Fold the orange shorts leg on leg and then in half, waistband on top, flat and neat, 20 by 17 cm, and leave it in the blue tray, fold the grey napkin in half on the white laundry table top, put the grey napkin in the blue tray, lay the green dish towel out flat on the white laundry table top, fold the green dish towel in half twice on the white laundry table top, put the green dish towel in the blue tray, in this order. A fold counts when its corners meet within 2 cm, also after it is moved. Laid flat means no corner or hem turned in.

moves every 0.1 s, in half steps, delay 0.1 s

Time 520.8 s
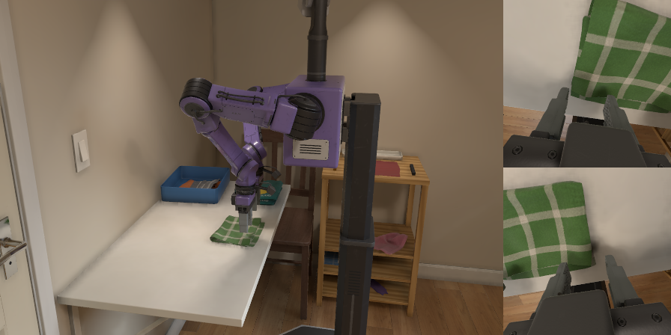C518 R503667655500600500521500598048e505577731 L495670613501600500522500598050e463549571

R507516492500500500497 L512558514
R507516492500500500493 L505548509
R506516490 L501536502
R508516489 L500532500
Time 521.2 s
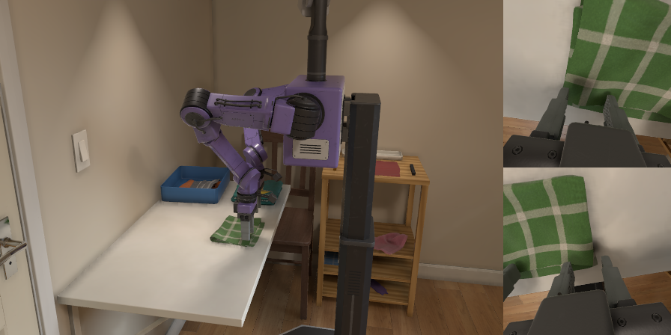C518 R504670654501600500521500598040e504578730 L496679615501600499521500598050e462557575

L502520499
hold
L500502500
L500500500501500502491
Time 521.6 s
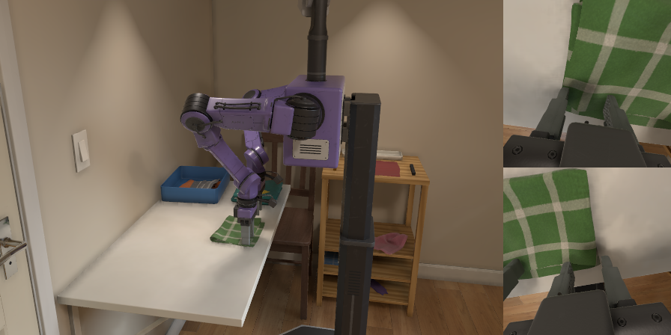C518 R505671653501600500521500598040e503580728 L496682615501600500521500598050e462561576

hold
L499500498
L499500498500500500503
hold
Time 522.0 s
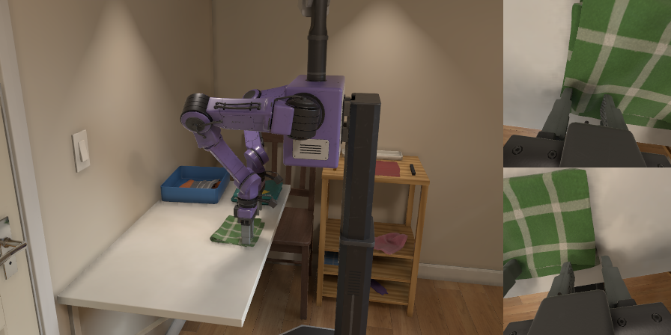C518 R505671653501600500521500598040e503580728 L496682615500600500521500598041e462561576

hold
hold
L500500500500500500491
hold
L500500500500500500503
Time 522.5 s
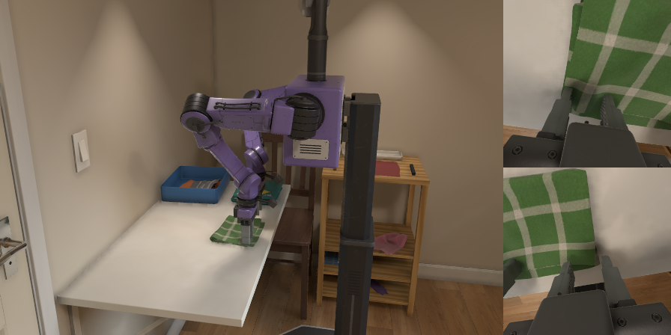C518 R505671653501600500521500598040e503580728 L496682615500600500521500598035e462561576

hold
L499500498500500500491
hold
hold
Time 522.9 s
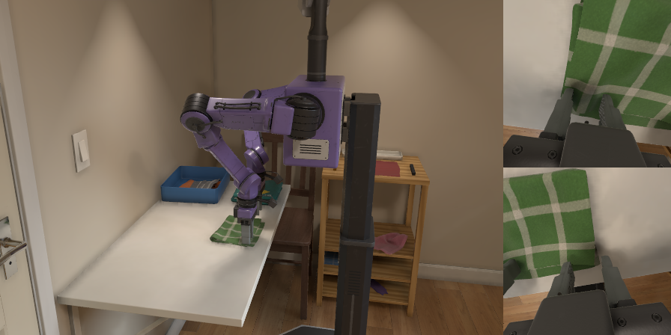C518 R505671653501600500521500598040e503580728 L496682615500600500521500598030e462561576

L499500498500500500503
L501500497500500500496
hold
hold
